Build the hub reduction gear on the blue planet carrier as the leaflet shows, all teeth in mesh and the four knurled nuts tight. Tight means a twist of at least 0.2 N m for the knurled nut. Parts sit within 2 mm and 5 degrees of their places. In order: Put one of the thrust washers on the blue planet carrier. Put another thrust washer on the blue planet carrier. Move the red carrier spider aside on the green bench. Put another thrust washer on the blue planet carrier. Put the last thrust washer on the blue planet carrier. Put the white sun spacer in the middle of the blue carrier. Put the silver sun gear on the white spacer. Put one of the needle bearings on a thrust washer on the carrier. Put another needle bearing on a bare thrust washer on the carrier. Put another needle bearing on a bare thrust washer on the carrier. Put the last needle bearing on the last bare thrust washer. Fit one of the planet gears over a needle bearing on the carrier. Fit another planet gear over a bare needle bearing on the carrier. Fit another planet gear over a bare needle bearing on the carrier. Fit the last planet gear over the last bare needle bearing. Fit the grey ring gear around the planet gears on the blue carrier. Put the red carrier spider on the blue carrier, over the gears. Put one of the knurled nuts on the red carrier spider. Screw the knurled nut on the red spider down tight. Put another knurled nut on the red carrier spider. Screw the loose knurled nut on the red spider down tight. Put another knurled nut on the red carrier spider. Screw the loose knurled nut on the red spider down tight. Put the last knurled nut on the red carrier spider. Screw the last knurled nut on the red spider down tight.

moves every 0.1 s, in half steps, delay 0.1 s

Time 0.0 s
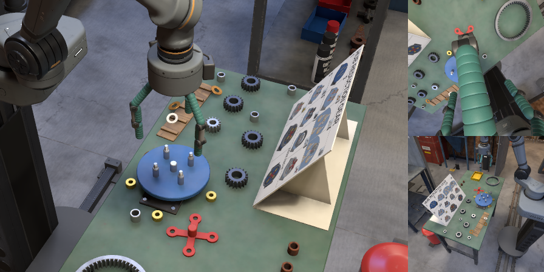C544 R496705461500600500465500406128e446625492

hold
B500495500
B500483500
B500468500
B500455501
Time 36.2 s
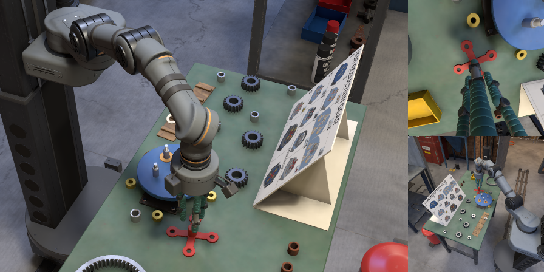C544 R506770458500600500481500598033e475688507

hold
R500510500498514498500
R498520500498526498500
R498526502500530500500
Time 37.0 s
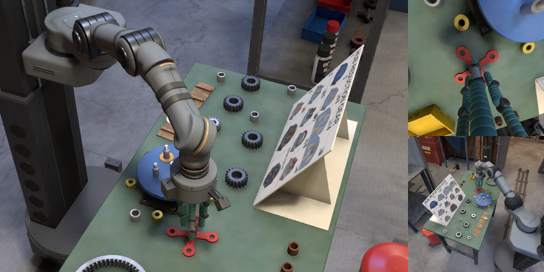C544 R506778458500600500505500600033e476689507

R500504500500500500480
R500500500
hold
hold
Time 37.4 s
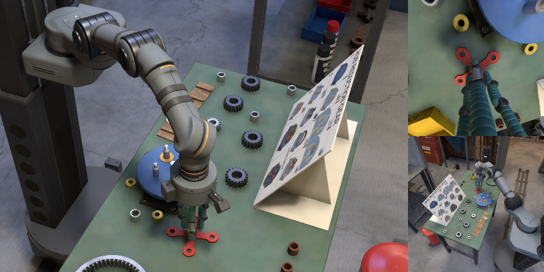C544 R506779458500600500505500600025e476689507

hold
hold
hold
hold
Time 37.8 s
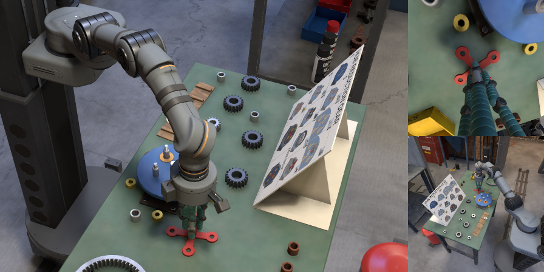C544 R506779458500600500505500600021e476689507

R500496500
R500476500
R500452502500498500500
R498430512498488500500
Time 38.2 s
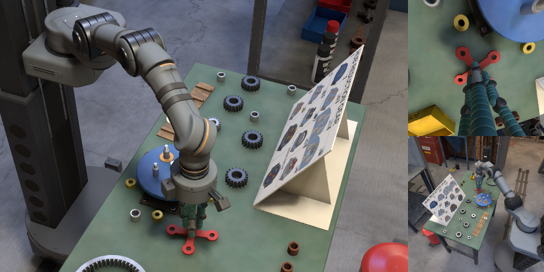C544 R506774458500600500504500600021e476687508

R496418524500474500500
R493424538500452500500
R487438546500432500500
R483456554502424502500
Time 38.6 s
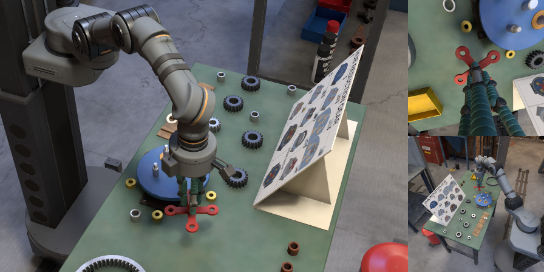C544 R505760464501600499477501597021e474678512

R481468560502422502500
R483478564502420502500e471448541
R483484568502422502500
R481488570502422500500
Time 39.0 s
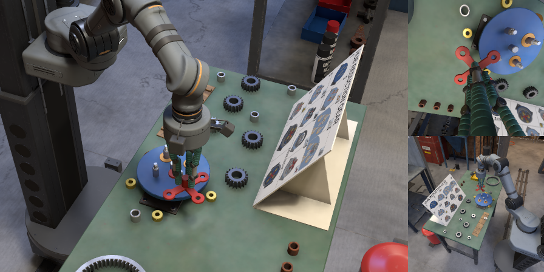C544 R501754479500600499422501563021e467662525

R481492572502422500500
R481496572502422502500
R481500570502422502500
R483500570502422502500
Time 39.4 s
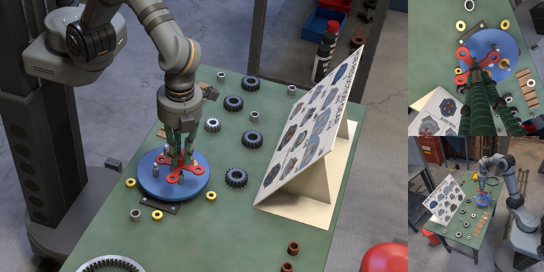C544 R497753492500600499401501515021e462656533

R483500572502422502500
R481500572502422502500
R481500570502422500500
R481500570502422500500
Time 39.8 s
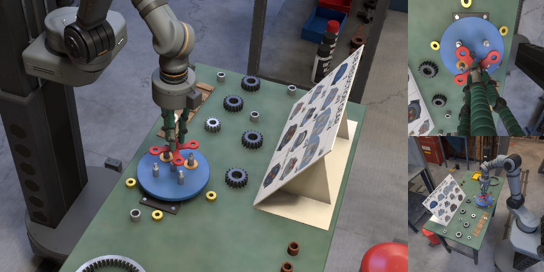C544 R493753507500600499410500457021e456651542

R481500570502424502500
R481504568502424502500
R483508566502422502500
R483510566502420502500
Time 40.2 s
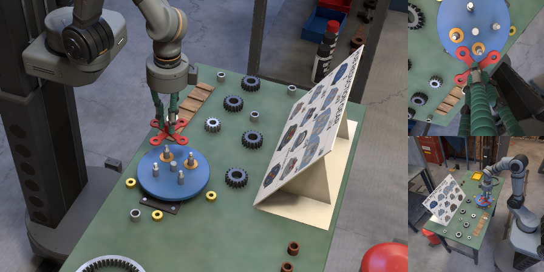C544 R489754522500600499449499414021e449648550

R485514566502422502500
R485524562502422500500
R485534556502424500500
R487542540502430500500e506506488
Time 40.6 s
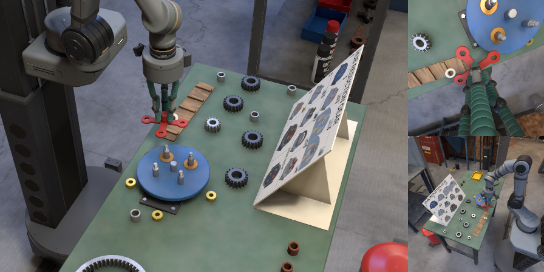C544 R485759536500600499506499400021e445647555

R493542526502440502500e514510476
R496526510502466500500
hold
hold
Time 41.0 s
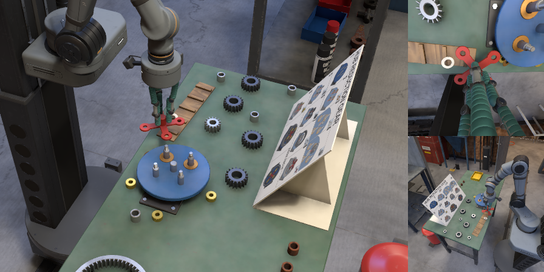C544 R484767540500600500540500408021e447648553

hold
R500514500500498502500
R500528500500496502500e524512486
R500534500e524514482
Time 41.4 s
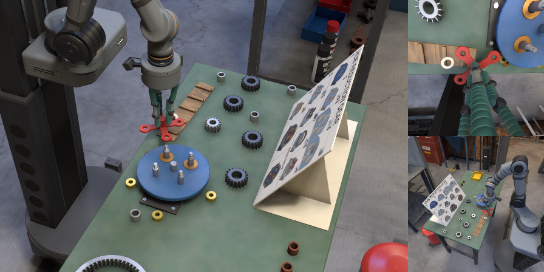C544 R484769540499600500541500409021e448648552

R500532500e520514484
R498522498e510512488
R498510490e500508490
R494500476e490504486
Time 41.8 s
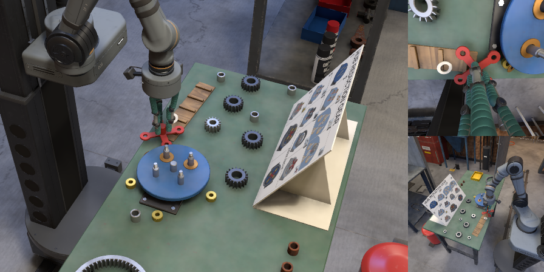C544 R484775540499600500541500409021e453651549

R493498462e486504480
R491498456
R489500458
R489498464
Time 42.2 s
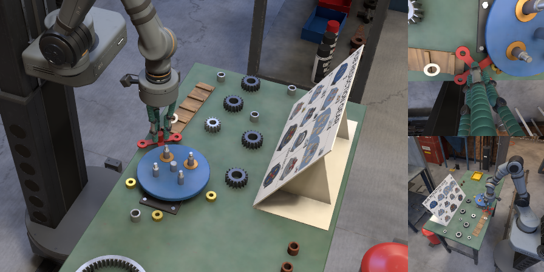C544 R482775532499600501541501409021e451653545

R489498472
R490498484
R492498496
R490498504
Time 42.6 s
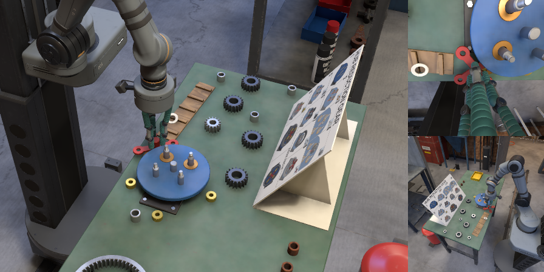C544 R480775527500600500541500409021e450653542

R486498508
R484498510
R486498510
R486498508
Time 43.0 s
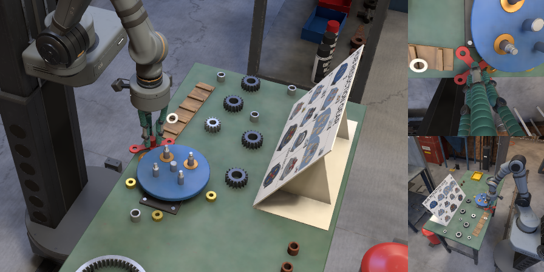C544 R477775529500600500541500409021e447652543

R486498508e482498504
R484498510e480502504
R484498508e482500504
R492498504
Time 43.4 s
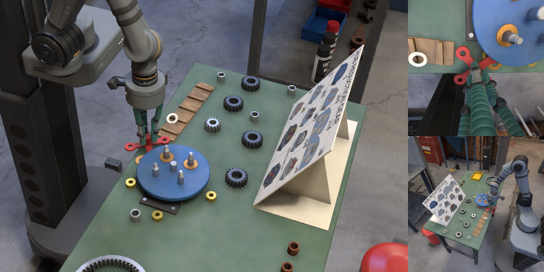C544 R473775530500600500542500409021e444652544

R498498502
hold
hold
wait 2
R494498490500478498500
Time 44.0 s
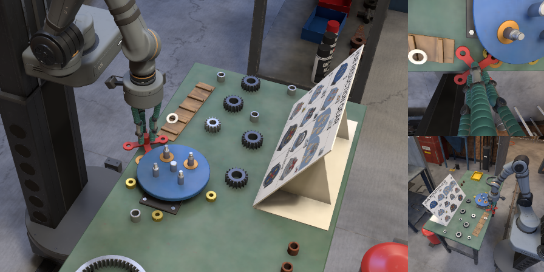C544 R473775531500600500541500409021e443652544

R488498482500456498500e482506490
R486498476500450500500e482506488
R488498476500450500500e488506488
R491498474500450500500
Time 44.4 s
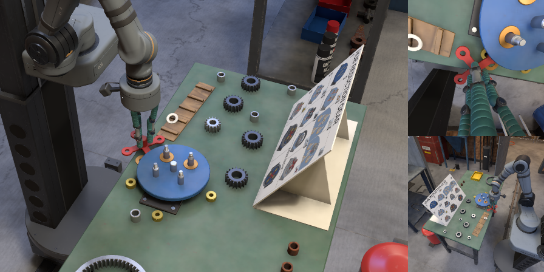C544 R471775527500600500567500426021e440653541

R491498474498450500500
R491498472498450500500
R493500472498452500500
R496504478500466500500
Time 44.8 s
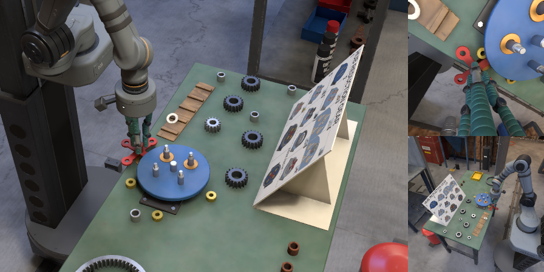C544 R469775521500600500588500452021e439653539

R500504488500480500500
R504502500
R506500512498496500500
R508498522
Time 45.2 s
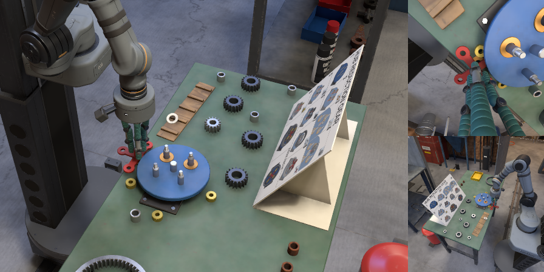C544 R469776518500600500595500468021e440654537

R507498528500496500500
R509500532502494500500
R511500532
R510498524500496500500
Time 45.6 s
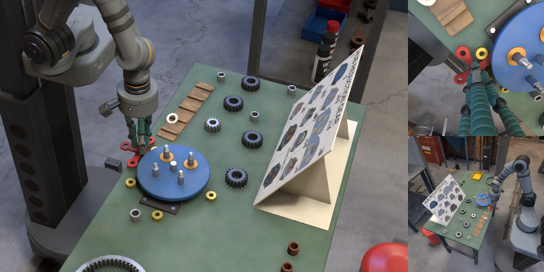C544 R471776524500600500596500471021e441654540

R504498512500494500500
R498502494502490500500
R492506480502488500500
R493506472500490500500
